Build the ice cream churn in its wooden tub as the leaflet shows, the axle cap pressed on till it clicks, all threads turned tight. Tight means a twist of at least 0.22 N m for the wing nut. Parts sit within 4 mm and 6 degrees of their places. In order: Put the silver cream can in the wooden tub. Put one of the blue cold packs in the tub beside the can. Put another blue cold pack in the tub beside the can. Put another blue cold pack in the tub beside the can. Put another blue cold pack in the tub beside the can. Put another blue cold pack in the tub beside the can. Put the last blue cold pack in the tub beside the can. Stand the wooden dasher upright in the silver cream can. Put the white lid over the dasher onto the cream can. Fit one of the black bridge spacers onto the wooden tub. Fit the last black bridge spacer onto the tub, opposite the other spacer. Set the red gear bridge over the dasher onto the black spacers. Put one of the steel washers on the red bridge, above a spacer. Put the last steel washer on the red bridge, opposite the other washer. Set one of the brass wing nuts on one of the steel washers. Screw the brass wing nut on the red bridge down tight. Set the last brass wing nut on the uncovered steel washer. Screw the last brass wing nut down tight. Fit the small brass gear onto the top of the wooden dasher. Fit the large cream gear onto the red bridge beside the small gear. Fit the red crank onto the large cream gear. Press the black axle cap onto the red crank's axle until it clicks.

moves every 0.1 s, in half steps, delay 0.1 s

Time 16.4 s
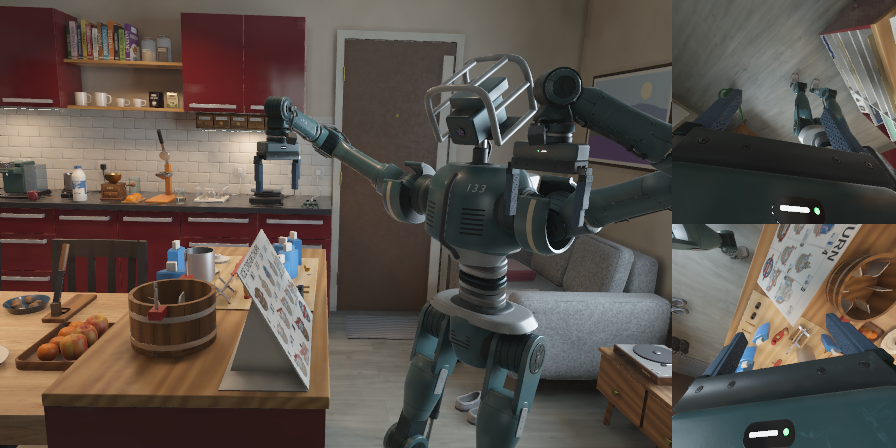C511 R464543588500600500428500431110e496512651 L591535460499600500437499578110e658515459

B492489522
B487482535
B483476547
B480470557
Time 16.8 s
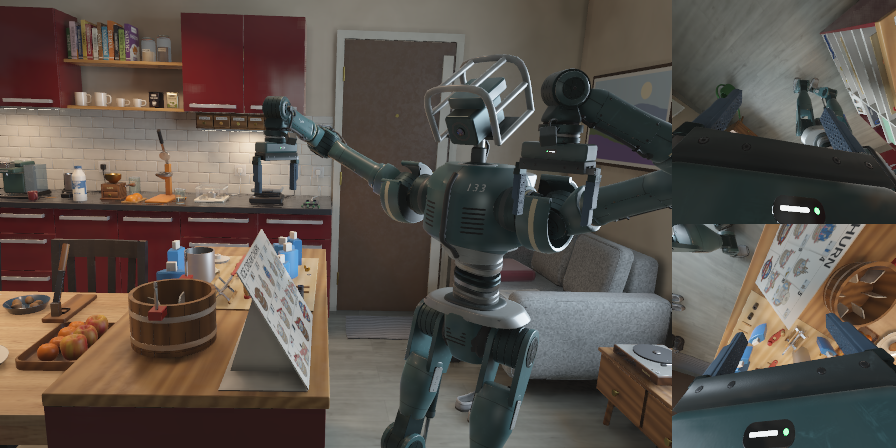C511 R463543584500600500432500426110e491512650 L598535464499600500433499574110e665515468

B478467564
B477465567
B477465567
B478466566
